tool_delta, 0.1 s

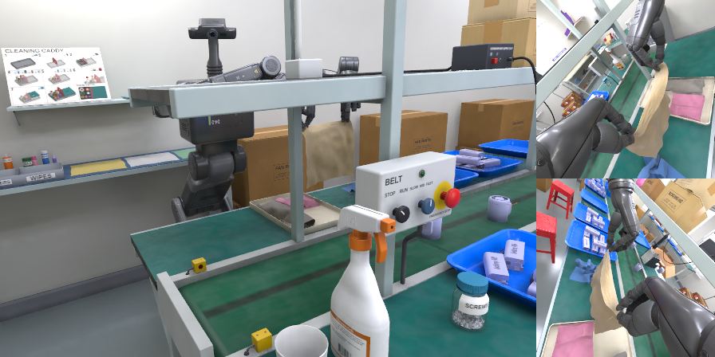R 119 168 1266, 7 100 0, 100 -7 -3, 0, tips 16 39 123, 24 51 126, 5 41 122, -10 43 56, -22 42 51. L 276 167 1361, -1 100 -7, 15 7 99, 0, tips 15 -37 126, 23 -48 125, 7 -50 126, -10 -43 56, -22 -42 51. Base. Camera 461, -1 27 96, 100 5 0

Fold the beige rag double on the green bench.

R485464499500500500500t500513496i497490496m500497498r500500500l500500500 L533481503500500500501t502478491i497508496m498510494r500500500l500500500 B500500500
